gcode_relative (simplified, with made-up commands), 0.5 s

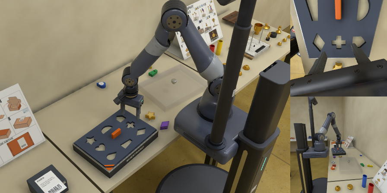R 344 262 123, 0 0 -100, 93 37 0, 65. Base. Camera -524 1036 1232, 54 -54 -65, -69 -72 2

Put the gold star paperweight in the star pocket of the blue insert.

G91 G1 X9.9 Y-119.4 Z-37.1 A0.0 B0.3 C22.2 S65.5
